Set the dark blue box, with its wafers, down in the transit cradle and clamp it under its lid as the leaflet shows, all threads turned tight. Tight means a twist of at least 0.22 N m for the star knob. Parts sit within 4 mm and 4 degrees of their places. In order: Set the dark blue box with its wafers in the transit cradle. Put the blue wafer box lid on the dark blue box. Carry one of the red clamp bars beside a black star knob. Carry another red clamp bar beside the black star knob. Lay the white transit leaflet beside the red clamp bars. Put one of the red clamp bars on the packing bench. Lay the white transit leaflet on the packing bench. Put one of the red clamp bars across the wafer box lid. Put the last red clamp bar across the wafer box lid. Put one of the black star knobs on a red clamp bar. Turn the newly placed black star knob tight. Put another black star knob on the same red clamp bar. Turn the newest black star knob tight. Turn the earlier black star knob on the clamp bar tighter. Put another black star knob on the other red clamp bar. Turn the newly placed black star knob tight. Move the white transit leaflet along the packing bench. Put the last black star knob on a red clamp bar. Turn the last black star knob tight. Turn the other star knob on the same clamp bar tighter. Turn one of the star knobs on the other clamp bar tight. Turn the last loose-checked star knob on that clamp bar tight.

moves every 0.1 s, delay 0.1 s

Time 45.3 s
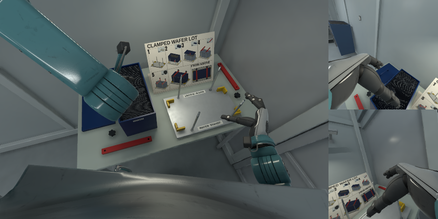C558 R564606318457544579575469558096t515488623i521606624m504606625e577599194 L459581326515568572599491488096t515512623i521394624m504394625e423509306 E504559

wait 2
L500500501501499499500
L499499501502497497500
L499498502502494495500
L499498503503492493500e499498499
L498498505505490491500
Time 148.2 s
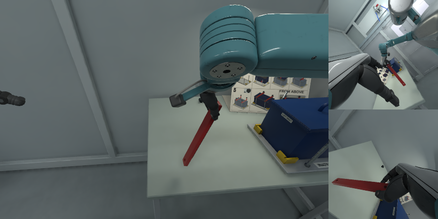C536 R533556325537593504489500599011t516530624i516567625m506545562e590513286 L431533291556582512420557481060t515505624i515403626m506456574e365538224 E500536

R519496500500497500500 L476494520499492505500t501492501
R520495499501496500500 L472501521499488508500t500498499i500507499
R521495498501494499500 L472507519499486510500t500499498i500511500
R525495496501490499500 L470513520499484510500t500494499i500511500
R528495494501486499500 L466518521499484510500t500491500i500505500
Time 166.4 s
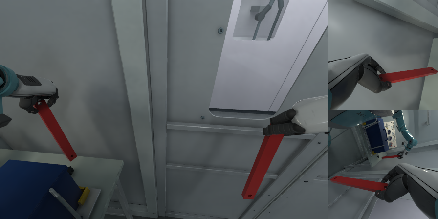C536 R557550300499584554400500499011t516530624i516567625m506545562e634542243 L412558331451582530449500414012t515472624i516435625m506455562e371542253 E500536

L536491484500519500500
L537491484500519500500
L537492483500519500500t503480494
L536491482500519500500
L536492482499519500500e503494507
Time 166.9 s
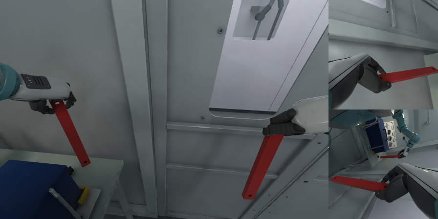C536 R557550300499584554400500499011t516530624i516567625m506545562e634542243 L430554324462581544425501434012t515472624i516435625m506455562e372541255 E500536

L535492482499519500500
L535493482500520500500
L532494482500520499500
L528495484500518499500
L523496486500516500500
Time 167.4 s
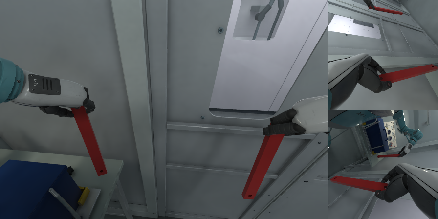C536 R557550300499584554400500499011t516530624i516567625m506545562e634542243 L449550315479581555407500464012t516472624i516435625m506455562e374539259 E500536

L521498487500515500500
L519498487500514500500
L516499487500511500500
L514501487500508500500
L510502489
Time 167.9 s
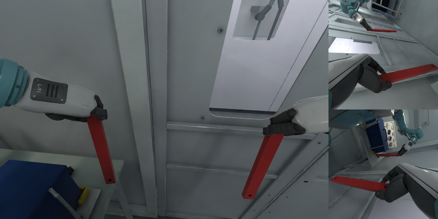C536 R557550300499584554400500499011t516530624i516567625m506545562e634542243 L460550308493581559401500489012t516472624i516435625m506455562e377539263 E500536

L506503492
L502502495
hold
hold
Rt502518494i502480493 Lt500480494i503521493
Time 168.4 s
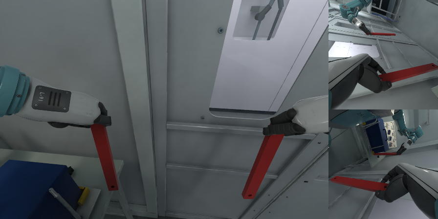C536 R557550300499584554400500499011t516530624i516567625m506545562e634542243 L462551306494581559401500490012t516472624i516435625m506455562e377539264 E500536

B499500500
B495498501
B489495503
B480492504
B472489506
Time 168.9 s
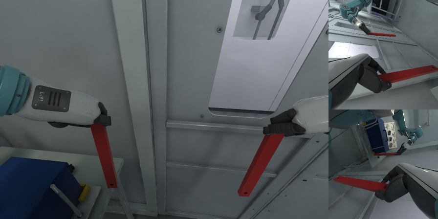C536 R557550300499585553400500499011t517529624i515566625m506545562e634542243 L462551306494581558401500490012t515472624i516435625m506455562e377539263 E500536

B464486507
B458483509
B452480510
B447478511
B442476512
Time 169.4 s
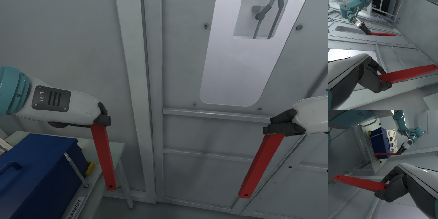C536 R557550300499585553400500499011t517529624i515566625m506545562e634542243 L462551306494581558401500490012t515472624i516435625m506455562e377539263 E500536

B439475513
B437474513
Rt500519494 B437474513
B437474513
B438475513
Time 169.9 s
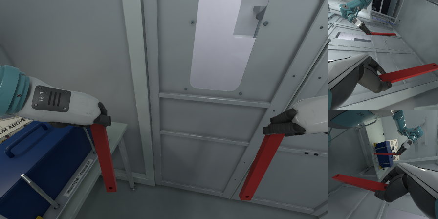C536 R557550300499584554400500499011t517529624i515566625m506545562e634542243 L462551306494581559401500490012t515472624i516435625m506455562e377539263 E500536

B440475513
B443476512
B447478511
B452481510
B458483509
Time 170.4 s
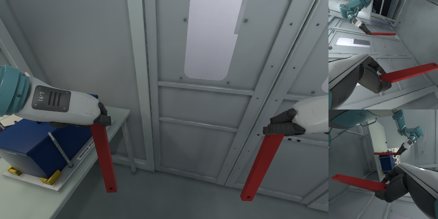C536 R557550300499584554400500499011t516529624i515566625m506545562e634542243 L462551306494581559401500490012t515472624i516435625m506455562e377539264 E500536

B465486507
B473489506
B481492504
Rt499519494 B489495502
B496499501
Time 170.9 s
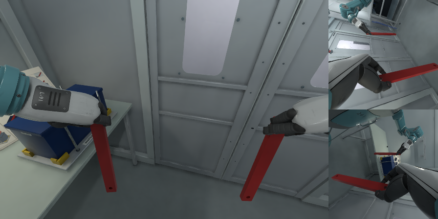C536 R557550300499584554400500499011t516529624i515566625m506545562e633542244 L462551306494581559401500490012t515472624i516435625m506455562e377539264 E500536

B500502503
B500505507
B499508511
B499510514
B499513518
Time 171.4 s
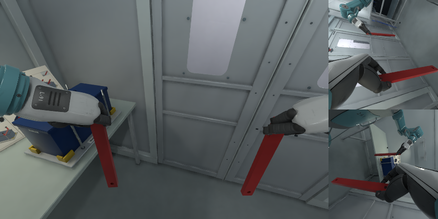C536 R557550300499584554400500498011t514529624i515566625m506545562e634542242 L462551306494581559401500490012t515472624i516435625m506455562e378539264 E500536

B499516523
B499519527
B499521531
B499524534
B499526538
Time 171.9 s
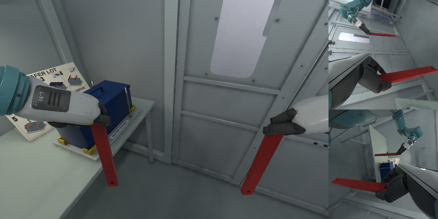C536 R557550300499584553400500498011t514529624i515566625m506545562e633542243 L462551306494581559401500490012t515472624i516435625m506455562e377539263 E500536

B499529542
B498532545
B498534548
B498536552
B497538556
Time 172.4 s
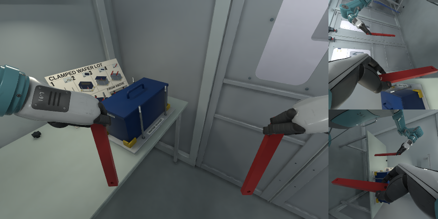C536 R557550300499584553400500498011t514529624i515566625m506545562e634542243 L462551306494581559401500490012t515472624i516435625m506455562e377539263 E500536

B497541559
B497543561
Rt502519494 B497545564
B497546567
B496548569
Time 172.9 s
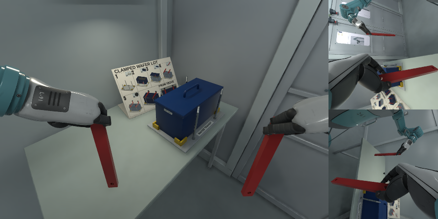C536 R557550300499585553400500498011t514529624i515566625m506545562e637542239 L462551306494581558401500490012t515472624i516435625m506455562e381539266 E500536

B496550571
B496551574
B495553576
B495554578
B495555580
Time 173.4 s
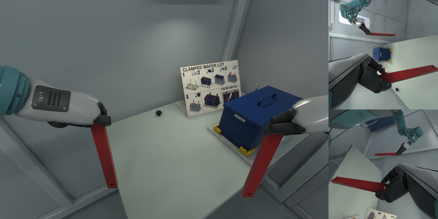C536 R557550300499585553400500498011t515529624i515566625m506545562e638542239 L462551306494581558401500490012t515472624i516435625m506455562e382539267 E500536

B495556581
B495558582
Lt502480494 B495558583
B495559585
B495559586
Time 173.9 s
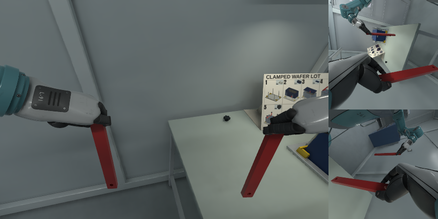C536 R557550300499585553400500498011t515529624i515566625m506545562e638542238 L462551306494581558401500490012t515472624i516435625m506455562e383539267 E500536

B494560586
B494560586
B494560586
B494560587
B495560587
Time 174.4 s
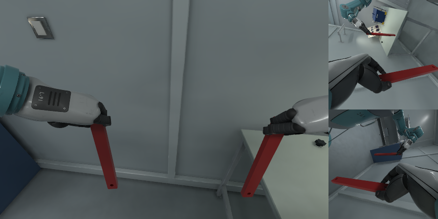C536 R557550300499585553400500498011t515529624i515566625m506545562e634542243 L462551306494581558401500490012t515472624i516435625m506455562e377539263 E500536

B495560586
B495559585
B494559585
B494558584
B495557582
